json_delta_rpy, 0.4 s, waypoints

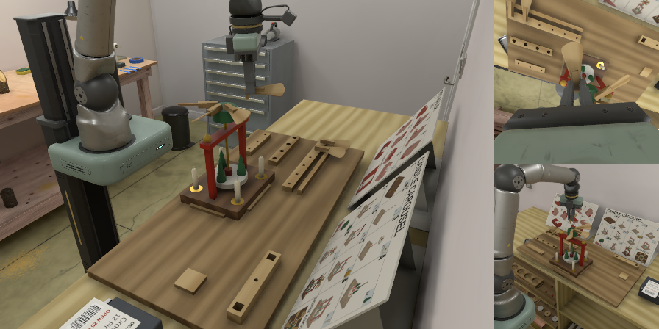R 523 22 1137, 3 5 -100, 38 -92 -4, 10. Base. Camera 903 -687 1381, -42 77 -48, 88 48 -1

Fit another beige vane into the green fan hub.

{"arm": {"position": {"x": -17.7, "y": -34.4, "z": 3.4}, "rotation": {"roll": -0.1, "pitch": -0.3, "yaw": 4.6}, "grip": 0.00}, "base": {"forward": 0.0, "left": 0.2, "turn_left": 0.0}}
